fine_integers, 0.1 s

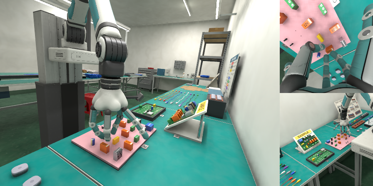R 599 -246 54, 0 0 -100, 0 -100 0, 23, tips 0 -20 147, 112 -36 129, 11 16 147, -12 16 147, -112 -37 129. Base. Camera 850 -523 275, -47 86 -22, 86 50 9
59932,-24641,5412,-31369,-18,41,2326,0,-1955,14696,11247,-3645,12898,1139,1600,14694,-1181,1575,14699,-11242,-3669,12929,0,0,0

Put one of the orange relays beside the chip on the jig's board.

60035,-26571,4289,-31429,-17,-2,2335,0,-1958,14693,11212,-3659,12977,1138,1615,14692,-1195,1579,14697,-11173,-3619,13008,2,0,-2
